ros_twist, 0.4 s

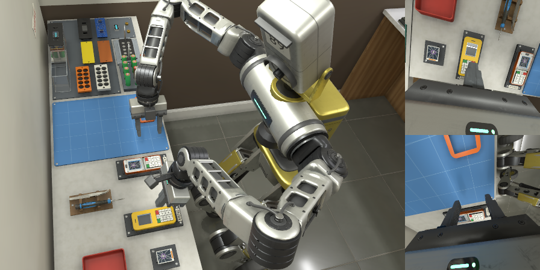R 370 -186 53, 2 22 -98, -100 8 0, 56. L 414 95 96, 34 -4 -94, -9 -100 0, 0. Base. Camera 572 534 1006, -30 -54 -78, -93 34 12

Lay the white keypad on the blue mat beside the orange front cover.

right_twist: {linear: {x: 0.032, y: 0.204, z: -0.008}, angular: {x: -0.47, y: 0.03, z: -0.01}}
right_gripper: {position: 0.056}
left_twist: {linear: {x: 0.000, y: 0.000, z: 0.000}, angular: {x: 0.00, y: 0.00, z: 0.00}}
left_gripper: {position: 0.000}
cmd_vel: {linear: {x: 0.000, y: 0.000}, angular: {z: 0.000}}
